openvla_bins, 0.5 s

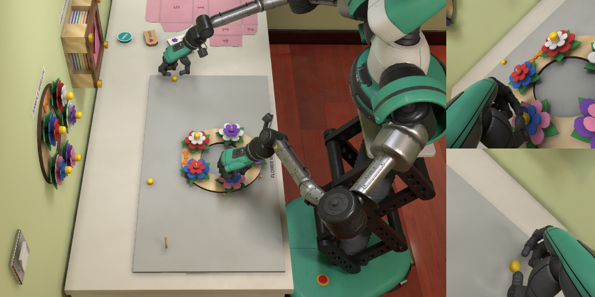R -168 -256 2104, -3 65 76, -99 9 -12, 15, tips 17 26 106, 17 68 108, 6 43 74, -10 40 66, -22 39 60. L 27 76 1795, -4 63 77, 99 11 -3, 0, tips 17 -38 104, 19 -52 106, 6 -43 74, -10 -40 66, -21 -39 60. Base. Camera 1491, 2 -64 -77

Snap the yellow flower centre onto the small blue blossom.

126 137 141 129 129 127 17 128 132 128 129 122 128 128 128 128 128 128 128 128 128 128 110 114 110 128 128 128 37 128 140 128 126 114 128 128 128 128 128 128 128 128 128 128 128 128 128
